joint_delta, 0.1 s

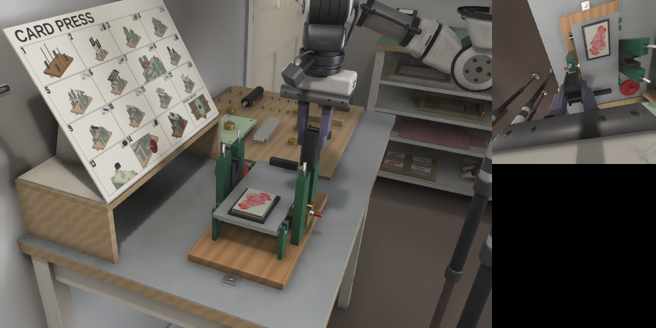R joints -1 108 -80 104 -70 94 20, 500 392 213, 0 0 -100, 100 -3 0, 25. Torso joints 618. Base. Camera 357 1095 550, 30 -82 -48, -93 -37 4

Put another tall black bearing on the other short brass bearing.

R502496495505495495501486 B500500500
